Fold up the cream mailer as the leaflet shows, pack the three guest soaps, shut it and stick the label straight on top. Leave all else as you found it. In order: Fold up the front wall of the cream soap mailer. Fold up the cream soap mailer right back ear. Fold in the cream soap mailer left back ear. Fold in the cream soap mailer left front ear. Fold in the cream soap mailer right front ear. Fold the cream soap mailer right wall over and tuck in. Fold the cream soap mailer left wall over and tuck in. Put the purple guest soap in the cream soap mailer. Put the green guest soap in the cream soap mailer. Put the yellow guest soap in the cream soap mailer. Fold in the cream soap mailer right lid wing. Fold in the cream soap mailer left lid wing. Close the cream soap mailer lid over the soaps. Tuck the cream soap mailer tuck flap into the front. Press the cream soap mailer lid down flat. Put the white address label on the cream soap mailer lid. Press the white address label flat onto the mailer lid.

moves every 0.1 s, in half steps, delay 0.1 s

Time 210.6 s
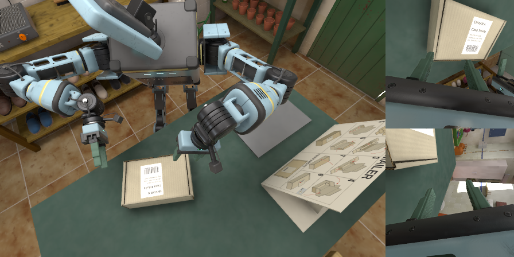C560 R414647303523531408523406474060e329618378 L483642307458591494410458488060e559621359

done
